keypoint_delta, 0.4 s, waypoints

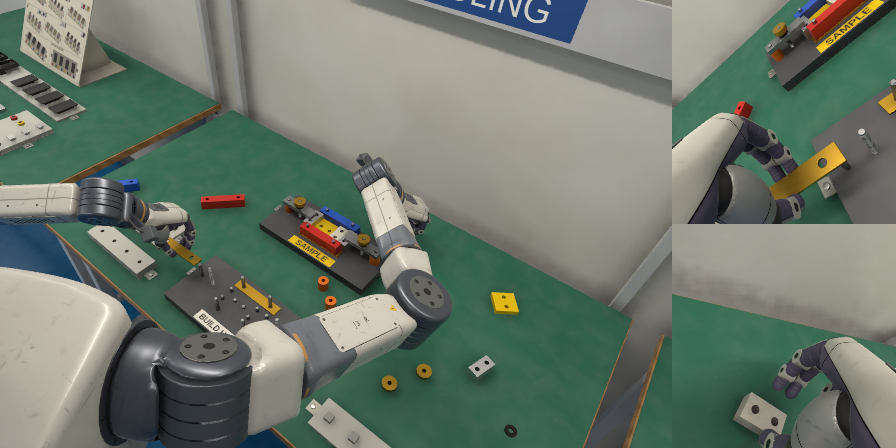R 197 782 775, 0 100 0, 95 0 32, 37, tips 15 21 124, 24 73 125, 6 73 125, -10 40 66, -22 39 59. L -309 744 665, 0 100 0, -62 0 -78, 18, tips 15 -31 124, 23 -64 125, 6 -64 126, -9 -41 57, -21 -40 52. Base. Camera 832, 3 70 71, 100 -4 0

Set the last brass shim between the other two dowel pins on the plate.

R500500500496500498504500501t500499500i500500500m500500500r500500500l500500500 L568477428509500510491500487t501488497i499505498m500506498r499500499l500500500 B500500500
